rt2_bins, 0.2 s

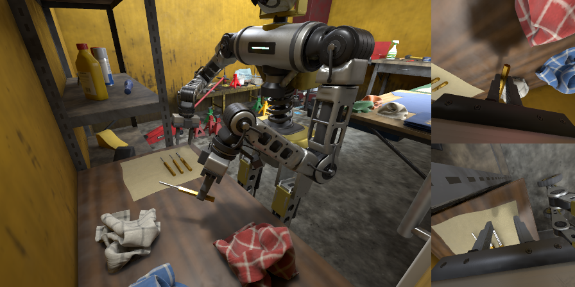R 294 -254 859, 20 0 -98, -97 16 -20, 45. L 413 154 920, 41 -14 -90, 66 73 19, 13. Base. Camera 590 516 1269, -46 -76 -46, -85 52 -2

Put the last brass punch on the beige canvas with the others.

0 128 128 128 128 128 128 151 115 95 124 135 128 107 239 128 128 128
